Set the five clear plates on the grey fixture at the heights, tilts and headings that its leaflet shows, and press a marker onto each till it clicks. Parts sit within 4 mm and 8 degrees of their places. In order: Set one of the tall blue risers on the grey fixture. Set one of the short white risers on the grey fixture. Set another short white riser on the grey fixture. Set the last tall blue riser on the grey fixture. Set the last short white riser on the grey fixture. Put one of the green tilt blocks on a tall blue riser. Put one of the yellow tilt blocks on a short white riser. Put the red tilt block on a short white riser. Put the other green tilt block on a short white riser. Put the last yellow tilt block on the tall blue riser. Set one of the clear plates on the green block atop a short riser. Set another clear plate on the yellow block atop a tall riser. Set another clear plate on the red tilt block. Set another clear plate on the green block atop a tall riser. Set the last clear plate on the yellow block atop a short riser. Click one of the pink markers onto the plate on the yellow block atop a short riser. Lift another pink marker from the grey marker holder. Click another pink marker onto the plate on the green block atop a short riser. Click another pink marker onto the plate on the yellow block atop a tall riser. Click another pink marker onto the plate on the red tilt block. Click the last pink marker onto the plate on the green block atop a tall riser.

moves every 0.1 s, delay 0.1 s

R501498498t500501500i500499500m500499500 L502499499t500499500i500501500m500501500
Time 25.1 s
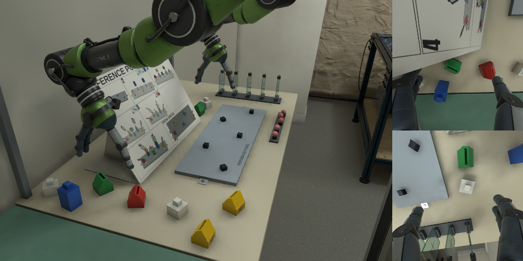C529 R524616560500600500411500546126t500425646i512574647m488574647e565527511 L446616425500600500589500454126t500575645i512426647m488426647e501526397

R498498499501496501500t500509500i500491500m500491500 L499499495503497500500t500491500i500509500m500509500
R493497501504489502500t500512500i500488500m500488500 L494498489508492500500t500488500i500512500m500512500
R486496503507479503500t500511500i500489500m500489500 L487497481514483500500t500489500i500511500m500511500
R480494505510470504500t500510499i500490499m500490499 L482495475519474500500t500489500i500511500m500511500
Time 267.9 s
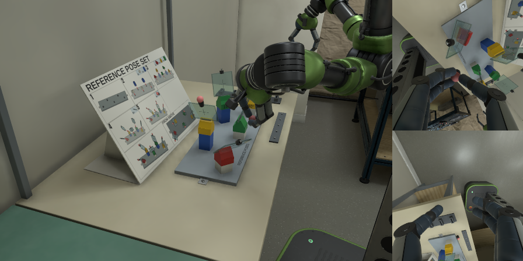C529 R623596608498599490587497450054t500464645i512535646m488535646e658568525 L537593432506587549436466569005t500510642i512489645m488487645e612566446

L493514459518467505500
L493516471516472505500
L494515483512478504500
L496510492507486503500
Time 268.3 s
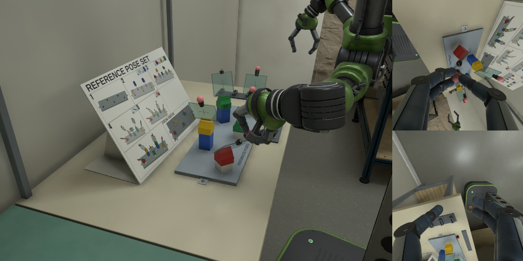C529 R623596608498599490587497450054t500464645i512535646m488535646e658568525 L534598420479574564419450531005t500510642i512489645m488487645e606566451

L498505497503493501500
hold
hold
L501500499
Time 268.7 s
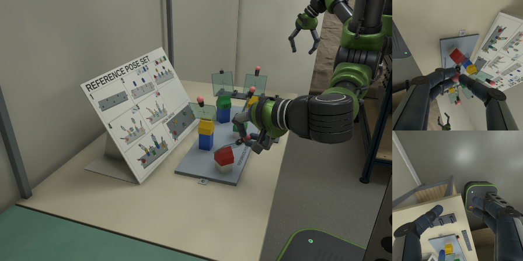C529 R623596608498599490587497450054t500464645i512535646m488535646e658568525 L533599419475572565418449525005t500510642i512489645m488487645e606565452

Lt500479489m500523488
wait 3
L501500500
hold
hold
L501500499
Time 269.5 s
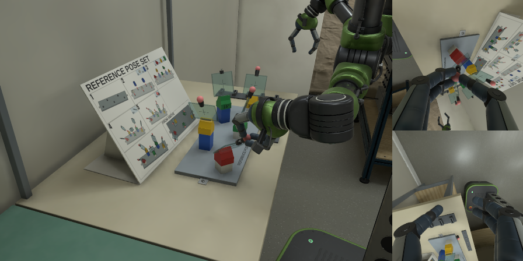C529 R623596608498599490587497450054t500464645i512535646m488535646e658568525 L533599419475572565418449525005t500510642i512489645m488488645e606565453

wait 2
L499501500501500500500
L498503502502501500500
L497504503
L498504503
L498504503
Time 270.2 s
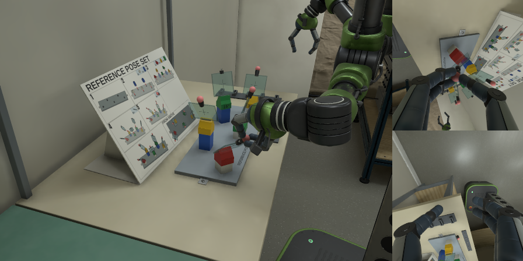C529 R623596608498599490587497450054t500464645i512535646m488535646e658568525 L533600420475571566418449525005t500510642i512489645m488488645e606565452

L499504504
L499504504
L499503503
L499502502
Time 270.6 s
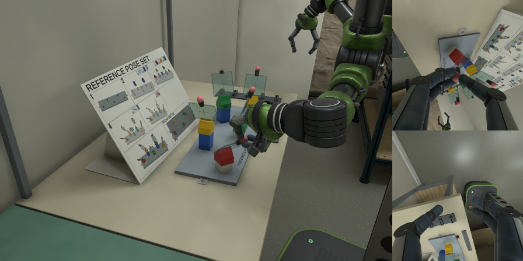C529 R623596608498599490587497450054t500464645i512535646m488535646e658568525 L532601421476571566418449525005t500510642i512489645m488488645e606565452

hold
hold
hold
L500502501
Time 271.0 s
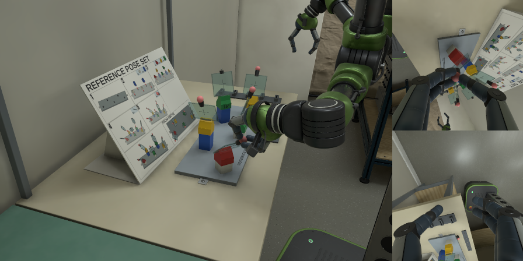C529 R623596608498599490587497450054t500464645i512535646m488535646e658568525 L531602422476571566418449525005t500510642i512489645m488488645e607565452

L499504504
L498506505
L498507506
L498507506
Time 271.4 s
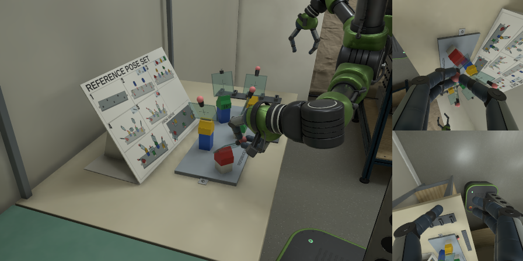C529 R623596608498599490587497450054t500464645i512535646m488535646e658568525 L531602422475571566418448525005t500510642i512489645m488488645e607565452

hold
L499503502
L501499499t500476486m500520490
L502497496
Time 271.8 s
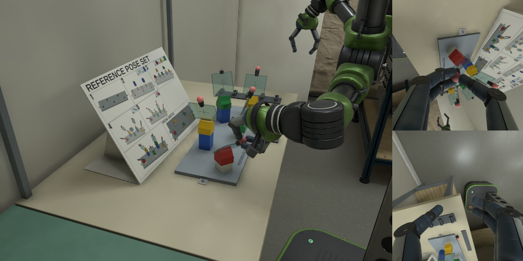C529 R623596607498599490587497450054t500464645i512535646m488535646e658568525 L531603422475571566418448525005t500510642i512489645m488488645e607565452

L503495495
L502495495
L502496496
hold
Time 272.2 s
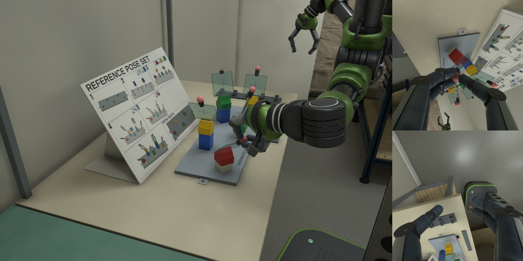C529 R623596608498599490587497450054t500464645i512535646m488535646e658568525 L532601422476571566418449525005t500510642i512489645m488488645e606565452

hold
hold
hold
L499503502
L498505504t500482490i500515493m500516493
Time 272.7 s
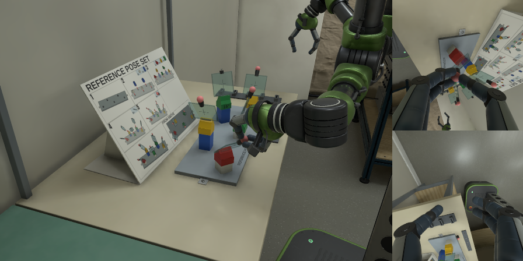C529 R623596608498599490587497450054t500464645i512535646m488535646e658568525 L532601421476571566418449525005t500510642i512489645m488488645e606565452

L499505504t500494497i500505498m500506498
Lt500501500i500499500m500499500
L500501501t500502500i500498500m500498500
Lt500503500i500497500m500497500
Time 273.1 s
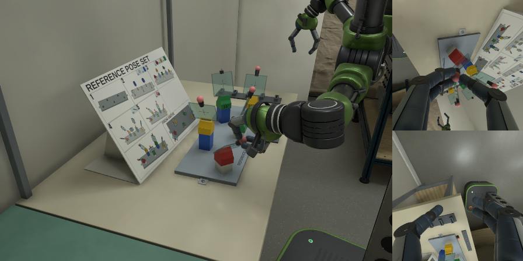C529 R623596608498599490587497450054t500464645i512535646m488535646e658568525 L531602422475571566418449525007t500512643i512488645m488487645e607565452

Lt500503500i500497500m500497500
Li500497500m500497500
Lt500502500i500497500
Lt500501500i500499500
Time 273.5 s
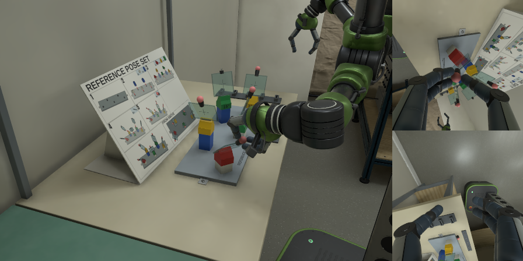C529 R623596608498599490587497450054t500464645i512535646m488535646e658568525 L531603422476571566418449525014t500515643i512485645m488483645e607565452

Lt500503502i500497501m500498501
Lt500504502i500496501m500498501
Lt500505502m500497501
R500500498500499500500t500504500i500496500m500496500 L501499498t500506501i500495501m500496501
R496502492502495500500t500511500i500489500m500489500 L504494494
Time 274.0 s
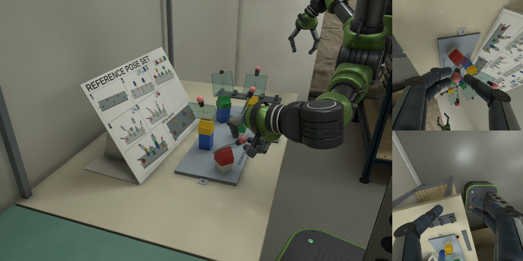C529 R623596608498599490587497450054t500464645i512535646m488535646e658568525 L531603423476571566418449525022t500520645i512481646m488481646e607565452

R491505483504488500500t500508499i500494499m500494499 L506488487
R483509470506480500500t500502500i500498500m500498500 L507481478496500499500
R478512459508473500500t500501500i500499500m500498500 L506478471492499497500m500499500
R474514451509468500500t500513497i500489498m500489498 L504479471490500497500
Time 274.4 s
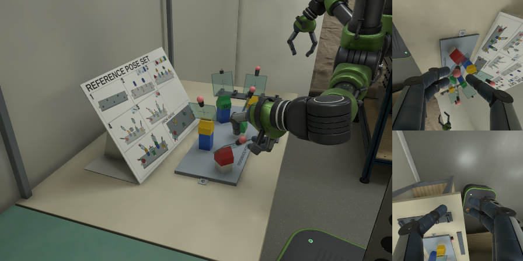C529 R619599602500600494593498464040t500471645i512528646m488528646e659568521 L533598418476572564418450526029t500524645i512478647m488478647e605566452

R473515448510465501500t500502500i500497500m500497500 L502484475492500497500
R472516447511464502500t500507499i500494499m500494499 L500490484495500498500
R472517447511463502500t500496502i500502501m500502501 L500495492
R473517447511464503500
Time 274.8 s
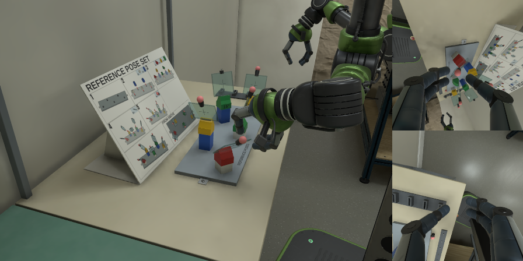C529 R608605583499600508600500509027t500478644i512522646m488522646e668566507 L533593410478579557416455530029t500524645i512478647m488477647e602567447

R475517446511464504500i500502501
R477517446511464505500
R478518446511464506500
R479518447512464508500
